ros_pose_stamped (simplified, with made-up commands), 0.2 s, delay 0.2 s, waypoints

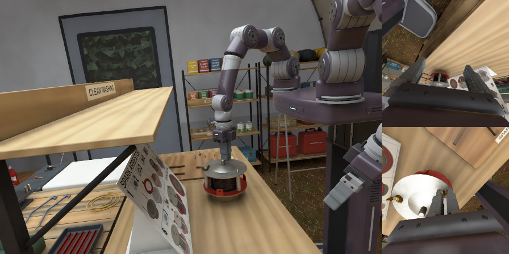R 402 14 919, 0 0 -100, -74 -67 0, 13. L 212 436 968, 24 -43 -87, 86 50 -1, 94. Base. Camera 554 886 1271, -2 -97 -23, -99 5 -10
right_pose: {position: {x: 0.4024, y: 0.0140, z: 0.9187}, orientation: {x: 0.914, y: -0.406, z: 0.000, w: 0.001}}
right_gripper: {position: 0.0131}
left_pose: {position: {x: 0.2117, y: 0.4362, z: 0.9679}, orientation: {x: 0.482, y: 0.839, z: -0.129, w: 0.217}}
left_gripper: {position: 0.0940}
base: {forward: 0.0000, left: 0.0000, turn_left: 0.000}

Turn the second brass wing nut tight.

right_pose: {position: {x: 0.4038, y: 0.0157, z: 0.9191}, orientation: {x: 0.778, y: -0.629, z: -0.001, w: -0.003}}
right_gripper: {position: 0.0000}
left_pose: {position: {x: 0.2120, y: 0.4360, z: 0.9679}, orientation: {x: 0.479, y: 0.841, z: -0.127, w: 0.216}}
base: {forward: -0.0003, left: 0.0001, turn_left: 0.000}
